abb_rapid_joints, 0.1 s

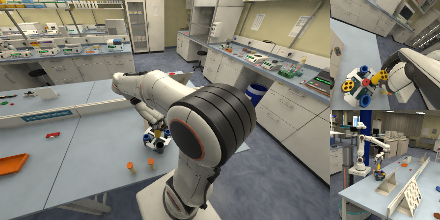R joints -8 -4 115 -64 126 105, 380 -48 262, -1 -1 -100, -76 -65 1, 34, tips 22 39 176, 33 95 178, 8 95 178, -14 61 79, -31 60 72. Torso joints 537. Base. Camera 12 115 759, 63 -37 -68, -50 -86 0
MoveAbsJ [-7.9,-3.7,114.9,-64.3,126.1,104.5], vmax, fine, tool0;
g_MoveTo 34.4;
Set_thumb [21.9,39.0,176.1];
Set_index [33.3,94.7,178.0];
Set_middle [8.3,94.8,177.5];
Set_ring [-14.1,61.0,79.2];
Set_little [-31.2,59.7,72.0];
Set_torso [537.4];
Set_base [0.0,0.0,0.0];

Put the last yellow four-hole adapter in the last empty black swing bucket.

MoveAbsJ [-8.9,-6.1,121.1,-60.4,122.3,109.5], vmax, fine, tool0;
g_MoveTo 19.5;
Set_thumb [23.6,57.7,171.3];
Set_index [31.9,85.5,175.8];
Set_middle [8.2,86.2,174.7];
Set_ring [-14.2,60.8,79.4];
Set_little [-30.4,59.4,71.8];
Set_base [0.0,0.1,0.0];
